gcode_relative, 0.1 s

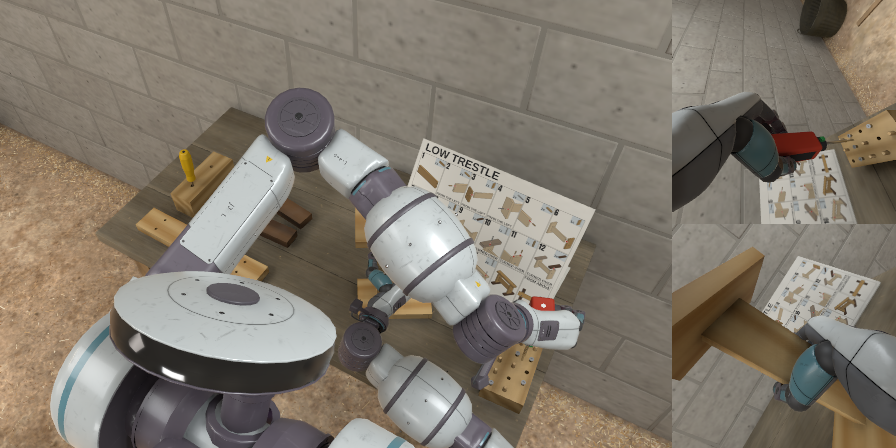R 663 55 152, 75 66 -1, 66 -75 -1, 25, tips 22 29 150, 30 81 151, 6 68 151. L 586 -301 258, 67 24 -70, -34 94 -1, 35, tips 23 -29 153, 30 -84 154, 5 -84 154. Base. Camera -73 -300 1222, 53 36 -77, 51 -86 -4

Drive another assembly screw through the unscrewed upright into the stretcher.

T1 G91 G1 X0.0 Y0.0 Z0.0 A0.0 B0.0 C0.0 S10.0
T2 G91 G1 X-0.2 Y-0.1 Z-0.9 A0.0 B0.0 C0.0 S19.8
